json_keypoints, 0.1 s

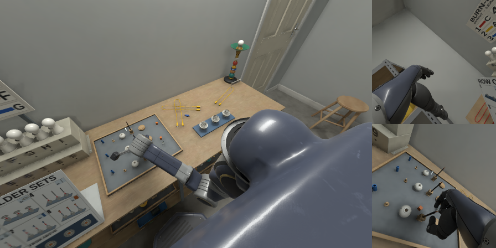R 498 -123 97, 0 0 -100, 96 -26 0, 12, tips 17 28 107, 18 66 108, 6 43 74, -10 40 66, -21 39 60. L 398 459 392, 34 71 -62, -45 -46 -77, 96, tips 15 12 123, 21 -106 124, 4 -106 125, -13 -107 122, -28 -104 102. Base. Head -43 49. Camera 89 -52 717, 47 -45 -76, -69 -73 0
{"right": {"points": [497.7, -122.8, 216.7, 482.3, -118.4, 96.7, 513.4, -126.9, 96.8], "thumb": [17.3, 27.6, 106.8], "index": [17.8, 66.4, 108.1], "middle": [5.9, 43.3, 74.2], "ring": [-9.9, 40.1, 66.3], "little": [-21.4, 39.2, 59.9]}, "left": {"points": [357.6, 373.6, 466.6, 371.6, 432.0, 347.6, 424.3, 485.0, 436.4], "thumb": [15.0, 12.0, 123.1], "index": [21.1, -105.7, 124.2], "middle": [4.0, -106.2, 125.3], "ring": [-12.5, -106.9, 121.5], "little": [-28.1, -104.4, 102.2]}, "base": [0.0, 0.0, 0.000], "head": [-0.757, 0.858]}

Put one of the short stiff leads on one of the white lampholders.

{"right": {"points": [497.5, -122.9, 217.0, 484.4, -119.1, 97.0, 511.2, -126.5, 97.0], "thumb": [17.3, 32.6, 106.8], "index": [17.8, 61.4, 108.1], "middle": [5.9, 43.3, 73.6], "little": [-21.2, 39.2, 60.0]}, "left": {"points": [357.5, 373.7, 466.6, 371.6, 432.0, 347.6, 424.2, 485.1, 436.4]}, "base": [0.0, -0.2, 0.000]}
